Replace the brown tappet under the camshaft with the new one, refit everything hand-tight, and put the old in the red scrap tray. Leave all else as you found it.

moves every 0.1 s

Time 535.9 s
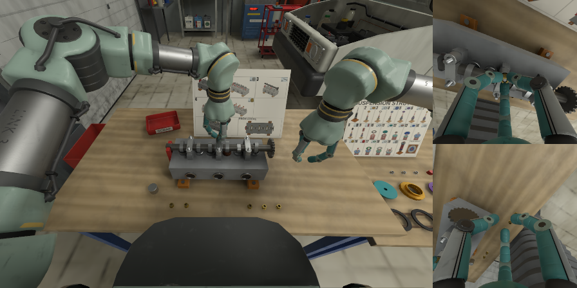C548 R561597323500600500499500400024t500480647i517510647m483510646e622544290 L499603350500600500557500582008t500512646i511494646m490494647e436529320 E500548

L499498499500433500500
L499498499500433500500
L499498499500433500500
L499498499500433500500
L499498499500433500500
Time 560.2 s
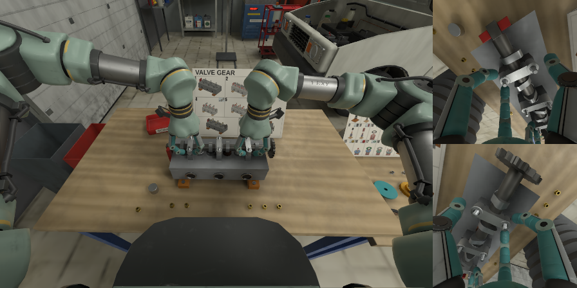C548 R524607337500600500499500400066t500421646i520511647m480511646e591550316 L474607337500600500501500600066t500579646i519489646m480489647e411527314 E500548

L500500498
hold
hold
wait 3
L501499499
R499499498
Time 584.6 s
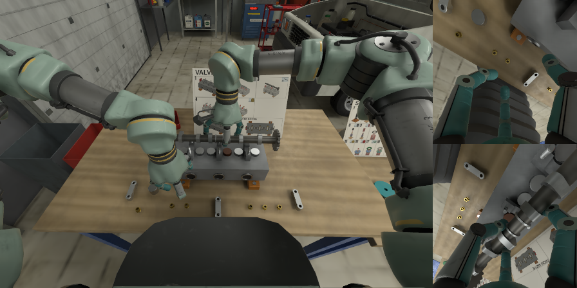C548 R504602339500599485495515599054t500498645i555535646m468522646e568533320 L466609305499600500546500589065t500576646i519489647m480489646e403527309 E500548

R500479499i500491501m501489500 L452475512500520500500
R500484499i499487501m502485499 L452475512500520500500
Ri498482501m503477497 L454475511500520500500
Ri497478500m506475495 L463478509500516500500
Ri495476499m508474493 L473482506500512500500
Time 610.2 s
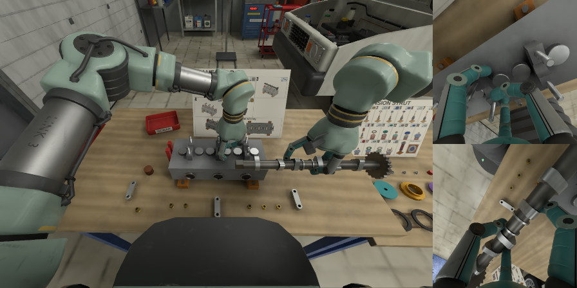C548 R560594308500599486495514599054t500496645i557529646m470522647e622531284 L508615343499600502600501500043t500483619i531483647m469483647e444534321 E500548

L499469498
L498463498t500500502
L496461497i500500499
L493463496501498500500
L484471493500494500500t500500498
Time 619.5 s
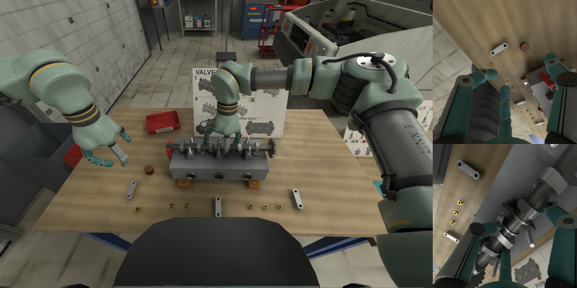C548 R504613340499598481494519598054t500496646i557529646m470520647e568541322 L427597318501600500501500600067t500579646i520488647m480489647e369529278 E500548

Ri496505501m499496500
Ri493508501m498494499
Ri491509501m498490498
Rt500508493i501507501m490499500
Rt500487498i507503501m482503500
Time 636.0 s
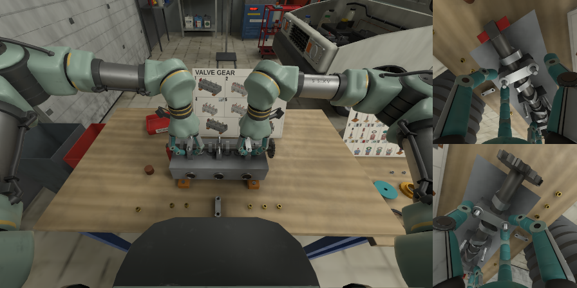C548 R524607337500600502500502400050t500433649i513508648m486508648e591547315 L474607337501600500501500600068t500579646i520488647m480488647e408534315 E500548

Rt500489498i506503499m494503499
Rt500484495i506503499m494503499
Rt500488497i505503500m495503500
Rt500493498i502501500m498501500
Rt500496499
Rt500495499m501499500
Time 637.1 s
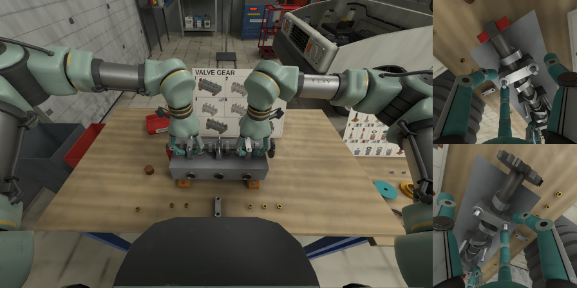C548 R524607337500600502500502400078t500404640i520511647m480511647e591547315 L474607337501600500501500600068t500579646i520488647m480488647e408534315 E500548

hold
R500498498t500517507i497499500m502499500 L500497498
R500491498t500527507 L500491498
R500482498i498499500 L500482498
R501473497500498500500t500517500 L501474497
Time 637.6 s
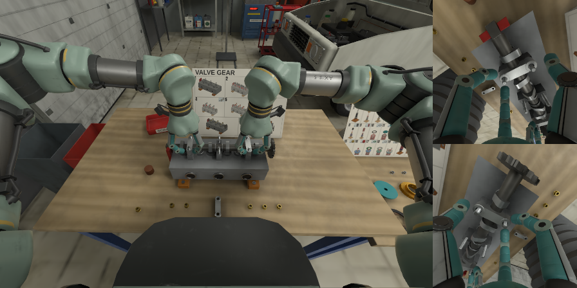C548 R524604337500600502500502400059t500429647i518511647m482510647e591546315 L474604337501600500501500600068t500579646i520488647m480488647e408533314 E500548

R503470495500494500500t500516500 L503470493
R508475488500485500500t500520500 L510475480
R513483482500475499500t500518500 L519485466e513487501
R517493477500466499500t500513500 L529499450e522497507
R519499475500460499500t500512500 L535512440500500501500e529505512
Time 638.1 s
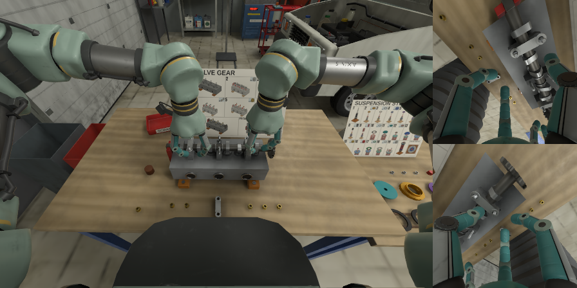C548 R529597331500600502531502405042t500454647i518510647m482510647e596539312 L481598325501600500501500600068t500579646i520488647m480488647e411527314 E500548

R520504475499458499500t500512500 L537526436e537517517
R519507476499457499500t500513500 L536536438e544524519
R517509477499457500500t500513500 L532547443
R516511477499457500500t500513500 L528554450
R516513477500457500500t500508499i499499499m501499499 L520558462
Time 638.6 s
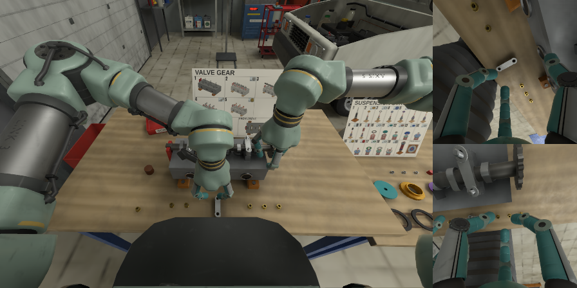C548 R537600321500600501582501443029t500474647i518510647m482510647e604538306 L495616301500600500501500600068t500579646i520488647m480489647e429537322 E500548

R516514478500457499500t500506497i492495496m508495496 L514555474
R515516478500457499500t500504500i500499500m500500499 L507545485500499500500
R514517479499457499500t500506498i494497497m506497497 L502533492
R513518480499457500500t500512496i487493493m513493493 L499518497
R513519481500457500500t500501501i503502502m497502502
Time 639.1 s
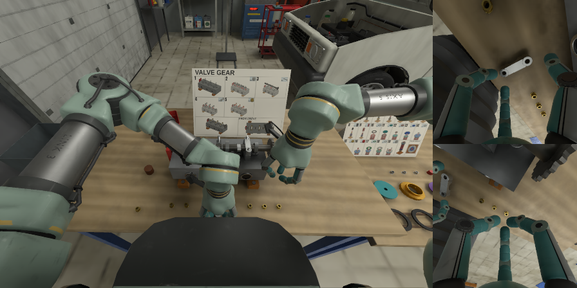C548 R543608312500600501600500505005t500485643i507504642m492504642e611539301 L498632296500600500500500600068t500579646i520488647m480489647e438552324 E500548

R512521482500457500500 L499501499
R512522483500457500500
R511524485500457499500
R509524487500457499500i502501500
R507526488500457500500
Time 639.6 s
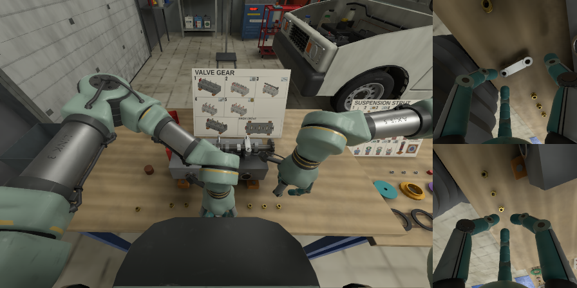C548 R549619306500600501576499565023t500480647i517510647m483510647e615543297 L498633296500600500500500600068t500579646i520488647m480489647e438553324 E500548

R506527490500458500500e502506499
R505528491500460500500
R504527493500465499500
R502525495500475500500
R500522497500486500500
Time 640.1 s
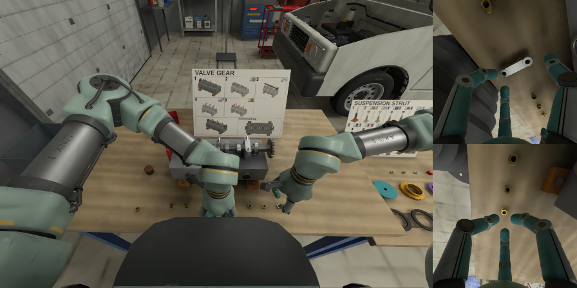C548 R551631303500600500534500594024t500480647i517510647m483510647e616547298 L498633296500600500500500600068t500579646i520488647m480489647e438553324 E500548

R499514498
R499506499
hold
R499499499500500500500
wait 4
R499498499
R498498499
L498499499
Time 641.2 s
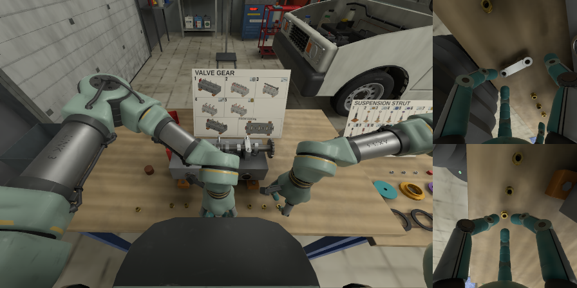C548 R551634303500600500532500595024t500480647i517510647m483510647e615549298 L498633296500600500500500600068t500579646i520488647m480489647e438553324 E500548

hold
hold
hold
L499504498
L499508498500499500500
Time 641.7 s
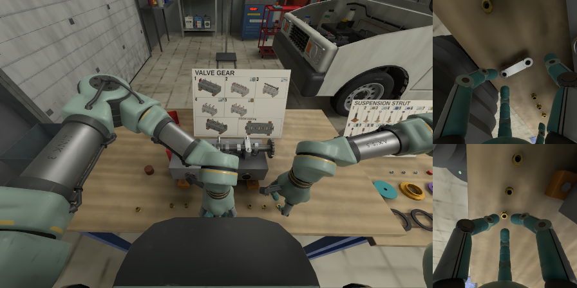C548 R551634303500600500532500595024t500480647i517510647m483510647e615549298 L498634296500600500500500600068t500579646i520488647m480489647e438553324 E500548

L499512498
L499513498
L499513499
L499511499
L500507499
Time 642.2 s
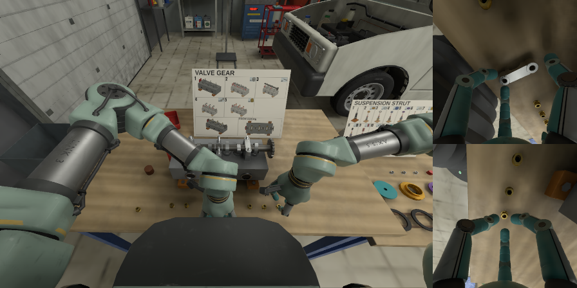C548 R551634303500600500532500595024t500480647i517510647m483510647e615549298 L498639296500600500500500600068t500579646i520488647m480489647e438558324 E500548

hold
hold
hold
Lt500489500i494504500m507504500
Lt500489501i493504500
Lt500488500i493504499m508504499
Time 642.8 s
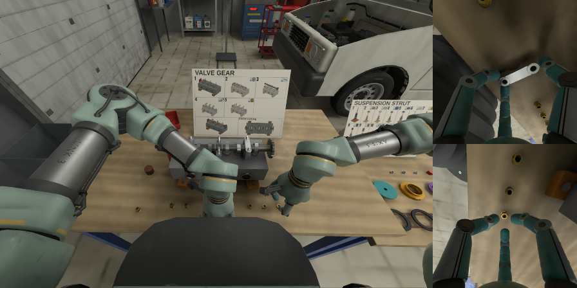C548 R551634303500600500532500595024t500480647i517510647m483510647e615549298 L498640295500600500500500600053t500569647i515491647m485491647e439558324 E500548

Lt500493500i491505498m509505498
Lt500494500i491505498m509505497
Lt500494500i491505497m509505496
Lt500494501i490506496m509505496
hold
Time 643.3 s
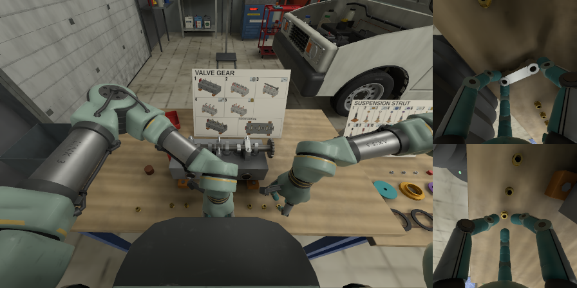C548 R551634303500600500532500595024t500480647i517510647m483510647e615549299 L498640296500600500500500600049t500567646i513492648m487492648e439558324 E500548

Lt500494502
hold
hold
L499492499
L499483499
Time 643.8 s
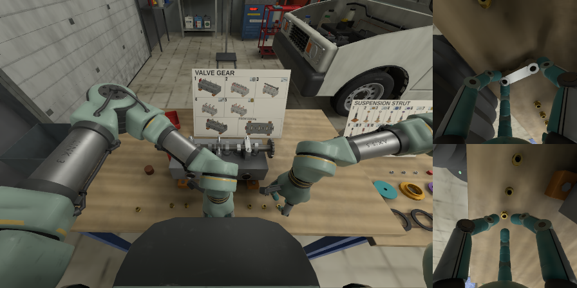C548 R551634303500600500532500595024t500480647i517510647m483510647e615549298 L498639296500600500499500600049t500567647i513492648m486493648e439558324 E500548

L499469500
L499458501
L499444507
L499435513
L499431523
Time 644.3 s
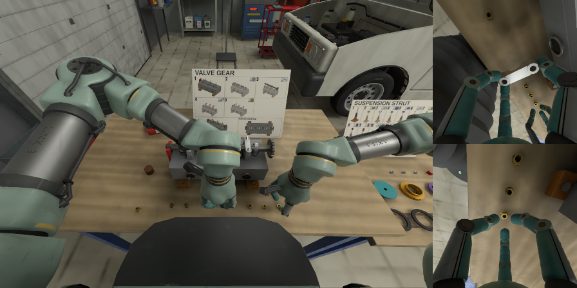C548 R551634303500600500532500595024t500480647i517510647m483510647e615549298 L498621298500600500499500600049t500567647i513492648m486493648e435544324 E500548

L500433532
L500439544500501500500
L500446553
L500458561
L500471563
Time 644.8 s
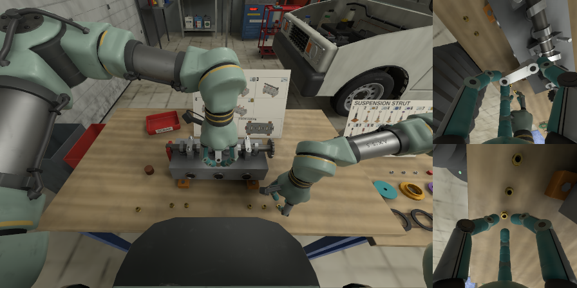C548 R551634303500600500532500595024t500480647i517510647m483510647e615549299 L498595320500600500500500600049t500567647i513493648m486493648e429526319 E500548

L500488558500501500500
L500501548
L500511531
L499515516
L499511505
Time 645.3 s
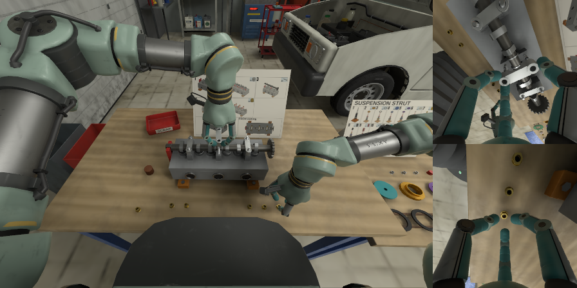C548 R551634303500600500532500595024t500480647i517510647m483510647e615549298 L498597337500600499501501600049t500567647i513493648m486493648e431527319 E500548

hold
hold
L499499498
hold
L499500499
L499502499500500501500
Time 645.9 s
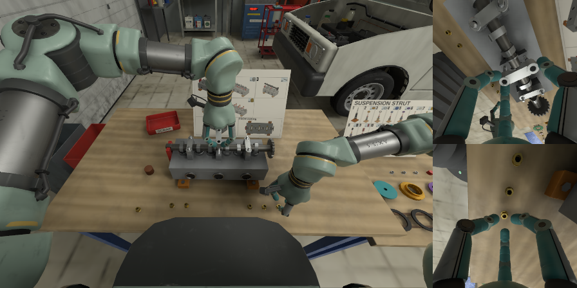C548 R551634303500600500532500595024t500480647i517510647m483510647e615549298 L498598337500600500501500600049t500567647i513493648m486493648e431528320 E500548

L499505499499501502500
L499506499
L499507499
L499507499
L499509499
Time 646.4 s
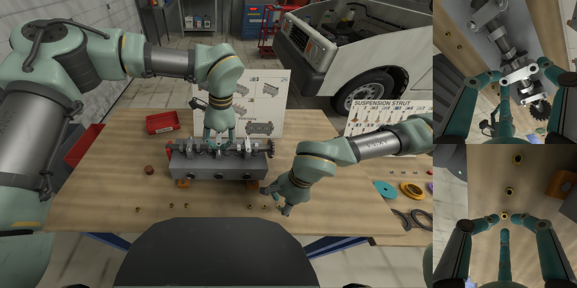C548 R551634303500600500532500595024t500480647i517510647m483510647e615549298 L498600337498600499502501600049t500567647i513493648m486493648e432530320 E500548

L499511499
L499514498
L499514498
L499513498
L499508499
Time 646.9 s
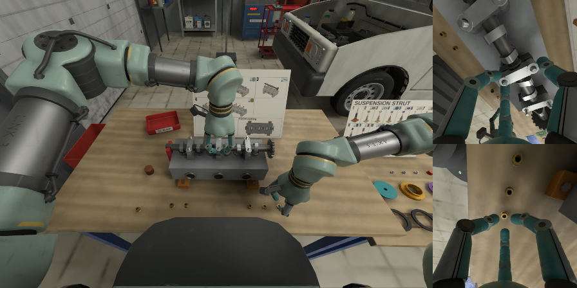C548 R551634303500600500532500595024t500480647i517510647m483510647e615549298 L498607337498600499502501600049t500567647i513493648m486493648e432534321 E500548

hold
hold
hold
Lt500500502i506496500m494496500
Lt500506500i506497499m494497499
Lt500507499i506497499m494497499
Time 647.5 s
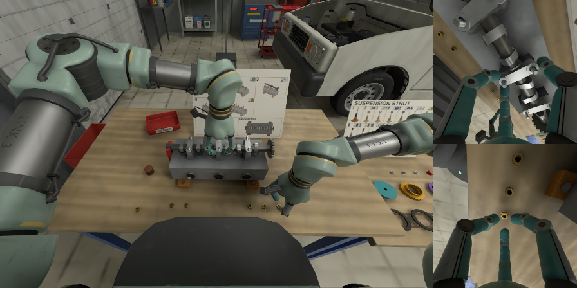C548 R551634303500600500532500595024t500480647i517510647m483510647e615549298 L498608337498600499502501600055t500569648i516491648m483491647e433534321 E500548

Lt500510498i505498500m495497500
Li502499500m498499500
Lt500505499
Lt500505500m501500500
Lt500505499
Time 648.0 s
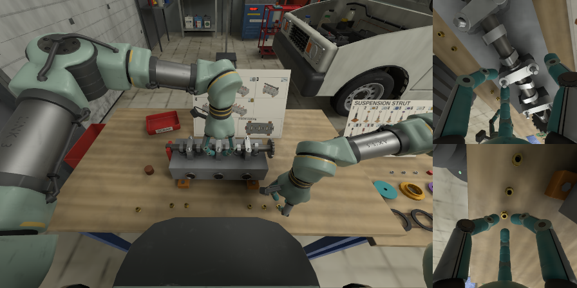C548 R551634303500600500532500595024t500480647i517510647m483510647e615549298 L498608337498600499502501600068t500580646i520489647m480489647e433534321 E500548

Lt500505499
Lt500507498
Lt500506498
Lt500507497
Lt500507497
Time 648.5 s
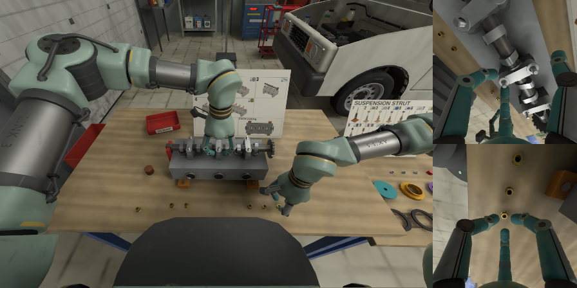C548 R551634303500600500532500595024t500480647i517510647m483510647e615549298 L498608337498600499502501600074t500590643i520489647m480489647e432534321 E500548

R499499499 Lt500506497
R499503499 Lt500504498
R498507498
R498512498
R498513498
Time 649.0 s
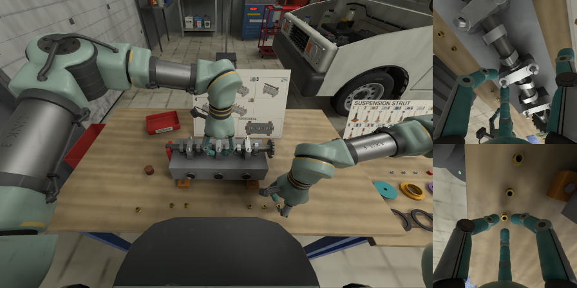C548 R550637303500600500532500595024t500480647i517510647m483510647e615551299 L498608337498600499502501600079t500597640i520489647m480489647e433534321 E500548

R499513498
R499511499
hold
hold
hold
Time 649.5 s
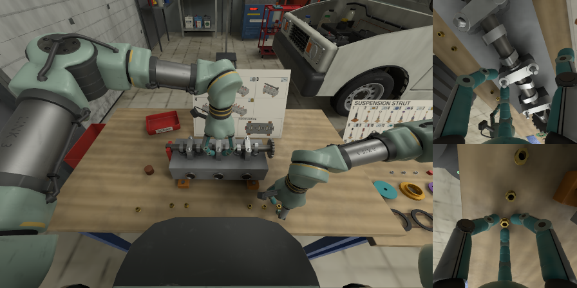C548 R550641303500600500532500595024t500480647i517510647m483510647e614554300 L498608337498600499502501600079t500597640i520489647m480489647e432534321 E500548

hold
R499499499500499500500t500506500i496497500m505497500 L499491499t500477507i497501500m502501500
L498482499t500473507
Rt500506500i496497500m505497500 L497473498500499500500t500478504i498501499
Rt500506500i495498500m505497500 L493471495500498500500t500484500
Rt500506500i495498500m505497500 L483476490500495500500t500482500
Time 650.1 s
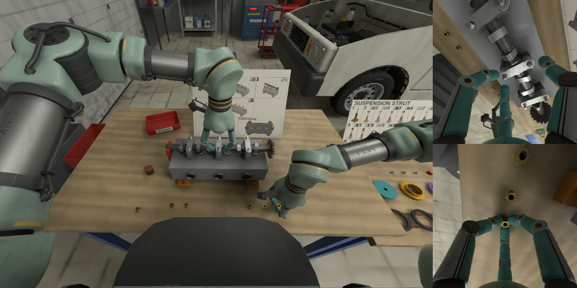C548 R550641303500600500531500595013t500487647i514507647m488507647e614554300 L498602337498600499501501600058t500570647i517490647m482490647e432530320 E500548

Rt500502500i495498500m503498500 L473483484500492500500t500480500
R499498499t500504498i495497497m505497497 L465491481500488500500t500484500
R498496499t500507495i491494493m510494493 L462496479500487500500t500488500
R499489499t500511494i487492491m514492491 L462501479500486500500t500488500
R498479499 L462503479500486500500t500488500
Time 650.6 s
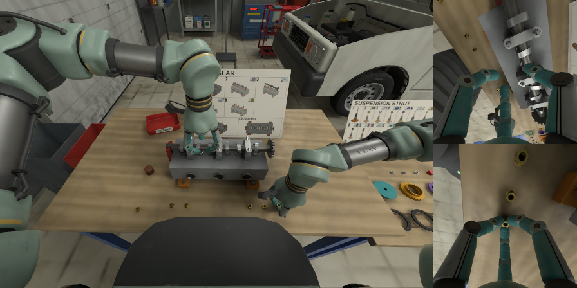C548 R550640303500600500531500595008t500489647i512506646m490506647e615553299 L484597329498600499485501599040t500543647i517490646m482490647e417527316 E500548

R493466503500497499500t500510495i488494494m512493493 L463505479500485500500t500487500
R485455508500493499500 L463506479500485500500t500487500
R471448517500487499500 L463508479500486500500t500487500
R459446525500482500500 L462509480500486500500t500497499i497501500m503502499e465507484
R448448532500479500500 L462511479500486500500t500493496i489506495m511507494e465507482
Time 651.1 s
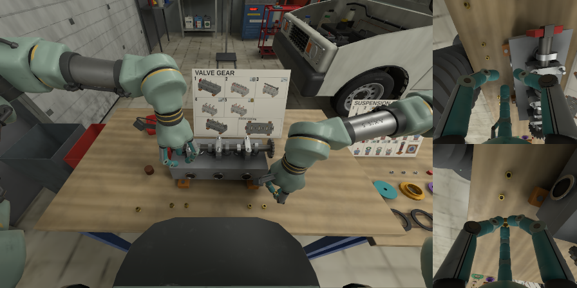C548 R542622308500600500518500598008t500489647i511506646m490506647e608540304 L468600321499600499464500593027t500525647i517490646m483490647e401530310 E500548

R442452536500477500500 L463511480501486500500t500497499i499501500m502501499
R439457538500477500500 L464512480501486500500t500489497i492505495m509505495
R439461539500476500500 L465513480500486500500t500484494i486508491m515508491
R439465539500477500500 L466515480500485500500t500501502i505497503m494497503
R440470538500477501500 L467517480500485500500t500505504i510494505
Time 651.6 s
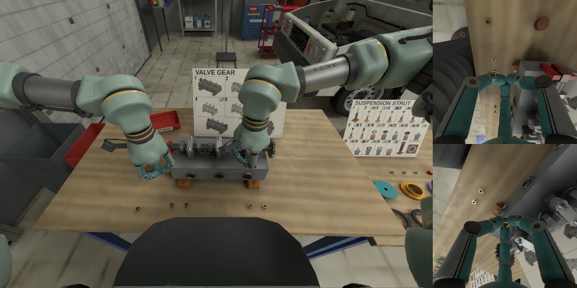C548 R517603325501600500483500599008t500489647i511506646m490506647e583525314 L453606312499600500445500583002t500512642i507497641m494497641e386534301 E500548

R447477533500478501500 L468519481500486500500
R456485527500481501500 L469520481500486500500
R471494518501486500500 L470522482500486500500
R484502510 L472524483500486500500
R495504504 L474527484501486500500m500499500
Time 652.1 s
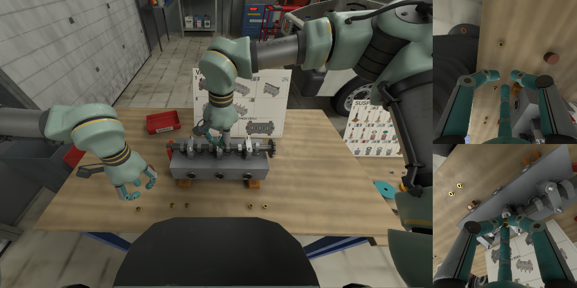C548 R499598336501600500459501591008t500489647i511506646m490506647e566523318 L440615305500600500428500569024t500520647i517490646m483491647e373543290 E500548

L477529485501486500500
L481532488500487500500
L485534491500488500500e490520487
L490532494500492500500
Ri488493493 L495526496
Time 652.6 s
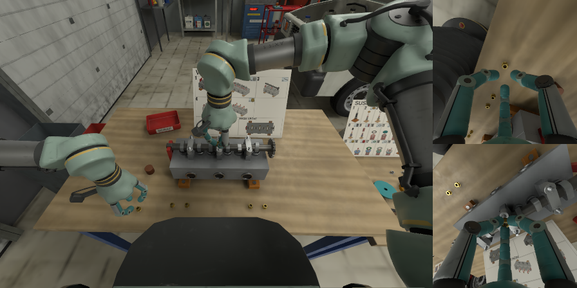C548 R499598337501600500459500591008t500489647i511506646m490506647e565523319 L432628301500600500417500556024t500520647i517490646m483490647e366552282 E500548

L499516498
hold
hold
hold
L501498498500499500500
